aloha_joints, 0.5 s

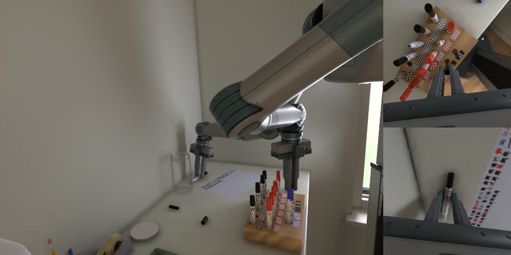R joints 21 3 27 71 -2 -84 97, 597 -426 17, 16 1 -99, -81 57 -12, 25. L joints 59 2 -120 121 48 -83 63, 239 -43 131, 0 1 -100, -92 -39 0, 14. Torso joints 921. Base. Camera 476 742 530, 12 -97 -21, -99 -11 -8
[1.037, 0.033, -2.096, 2.110, 0.840, -1.455, 1.101, 0.11, 0.370, 0.057, 0.479, 1.240, -0.036, -1.458, 1.700, 0.20, 0.921, 0.000, 0.000, 0.000]

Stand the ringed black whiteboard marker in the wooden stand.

[1.038, 0.033, -2.094, 2.109, 0.843, -1.454, 1.100, 0.25, 0.369, 0.056, 0.479, 1.242, -0.036, -1.459, 1.700, 0.11, 0.921, 0.000, 0.000, 0.000]
